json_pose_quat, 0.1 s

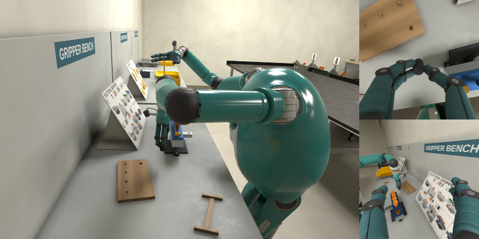R 523 -285 378, 24 96 -13, 97 -24 3, 126, tips 0 -75 146, 12 74 147, -12 74 147. L 420 147 107, 0 2 -100, -5 -100 -2, 15, tips 0 17 145, 12 -16 146, -12 -15 146. Base. Camera 222 1000 536, 15 -93 -35, -98 -18 5
{"right": {"position": [0.523, -0.285, 0.378], "rotation": [0.398, -0.584, -0.472, -0.528], "gripper": 0.126, "thumb": [0.000, -0.075, 0.146], "index": [0.012, 0.074, 0.147], "middle": [-0.012, 0.074, 0.147]}, "left": {"position": [0.420, 0.147, 0.107], "rotation": [0.008, -1.000, 0.027, -0.002], "gripper": 0.015, "thumb": [0.000, 0.017, 0.145], "index": [0.012, -0.016, 0.146], "middle": [-0.012, -0.015, 0.146]}, "base": [0.000, 0.000, 0.000]}

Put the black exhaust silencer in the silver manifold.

{"right": {"position": [0.523, -0.285, 0.379]}, "left": {"position": [0.368, 0.130, 0.128], "rotation": [0.008, -0.998, -0.069, -0.001], "gripper": 0.000, "thumb": [0.000, 0.008, 0.142], "index": [0.012, -0.010, 0.144], "middle": [-0.012, -0.008, 0.144]}}
